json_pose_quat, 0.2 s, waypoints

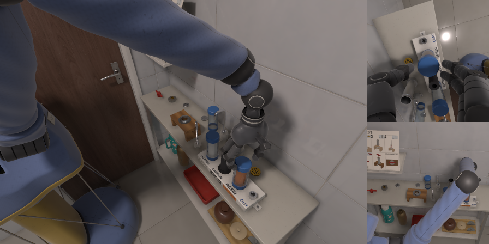R 608 -720 186, 0 0 -100, -89 46 0, 64, tips 0 -44 176, 15 43 178, -15 42 178. Base. Camera 227 -919 716, 45 62 -65, 76 -65 -9
{"arm": {"position": [0.608, -0.720, 0.186], "rotation": [0.002, 0.521, -0.854, -0.001], "gripper": 0.064, "thumb": [0.000, -0.044, 0.176], "index": [0.015, 0.043, 0.178], "middle": [-0.015, 0.042, 0.178]}, "base": [0.000, 0.000, 0.000]}

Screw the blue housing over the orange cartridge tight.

{"arm": {"position": [0.609, -0.719, 0.186], "rotation": [-0.001, 0.700, -0.715, 0.002], "thumb": [0.000, -0.043, 0.176], "middle": [-0.015, 0.043, 0.178]}}
